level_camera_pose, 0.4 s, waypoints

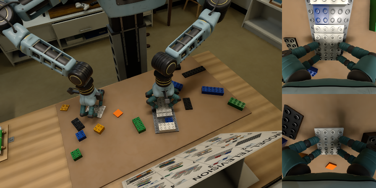R -238 667 492, 0 100 0, 22 0 97, 41, tips 19 -28 113, 19 29 113, -19 29 113, -19 -29 113. L 62 642 496, 1 100 -2, -100 1 -8, 43, tips 19 29 114, 19 -30 114, -19 -30 114, -19 29 114. Base. Camera 682, -4 75 66, 100 5 0
R440667373500600500522500597041t500500500i500500500m500500500r500500500 L515660374501600498400501492043t500500500i500500500m500500500r500500500 B500500500

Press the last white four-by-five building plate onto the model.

R440665373500600500522500598008t500513494i500479489m500479489r500521489 L517657378501600498400501492055t500505504i500495504m500495504r500506505
